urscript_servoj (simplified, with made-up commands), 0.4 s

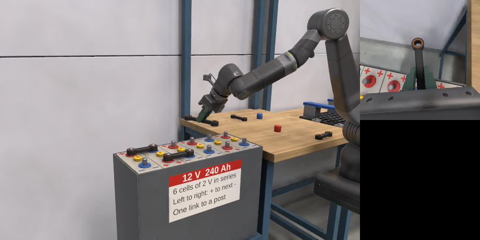R joints -63 34 85 -42 43 75, 469 468 961, 59 15 -80, 25 -97 0, 17. Torso joints 353. Base. Camera -478 1168 1236, 82 -52 -23, -53 -85 0
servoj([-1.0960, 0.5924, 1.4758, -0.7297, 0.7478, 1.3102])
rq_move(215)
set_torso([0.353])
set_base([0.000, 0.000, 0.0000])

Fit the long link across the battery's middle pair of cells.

servoj([-1.2330, 0.6280, 1.4292, -0.6909, 0.6928, 1.1965])
rq_move(255)
set_base([0.000, 0.000, -0.0002])
